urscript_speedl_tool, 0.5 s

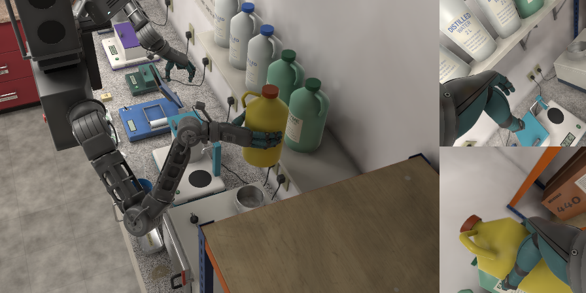R 148 981 1057, 79 2 61, 61 -1 -79, 96, tips 7 -11 121, 18 116 116, 1 116 118, -13 117 116. L -139 1227 1563, 0 100 0, -100 0 -8, 69, tips 15 -5 125, 24 -89 125, 6 -89 125, -10 -40 66. Base. Camera 1813, 1 72 70, 100 -2 0

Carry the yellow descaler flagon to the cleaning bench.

speedl(in_tool([0.000, 0.000, 0.000, 0.00, 0.00, 0.00]), a=5) # right
rq_move(0) # right
set_thumb([0.000, 0.000, 0.000]) # right
set_index([0.000, 0.000, 0.000]) # right
set_middle([0.000, 0.000, 0.000]) # right
set_ring([0.000, 0.000, 0.000]) # right
speedl(in_tool([0.000, -0.002, -0.001, 0.00, 0.00, 0.00]), a=5) # left
rq_move(72) # left
set_thumb([0.000, 0.000, 0.000]) # left
set_index([0.000, 0.000, 0.000]) # left
set_middle([0.000, 0.000, 0.000]) # left
set_ring([0.000, 0.000, 0.000]) # left
set_base([0.000, -0.001, -0.002])
